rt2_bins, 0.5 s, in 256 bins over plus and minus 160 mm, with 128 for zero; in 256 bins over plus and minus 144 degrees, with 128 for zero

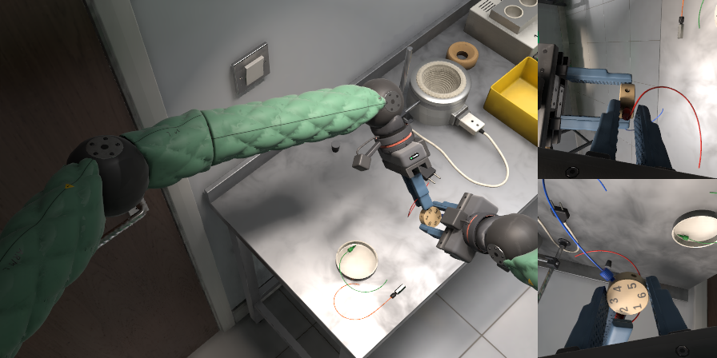R 709 -399 184, 56 45 -70, -82 45 -36, 39. L 733 -377 205, -55 -45 -70, 65 30 -70, 16. Camera 158 -187 1190, 52 9 -85, 8 -100 -6

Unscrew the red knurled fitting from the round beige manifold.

0 128 128 128 128 128 128 187 128 128 128 108 99 98 217
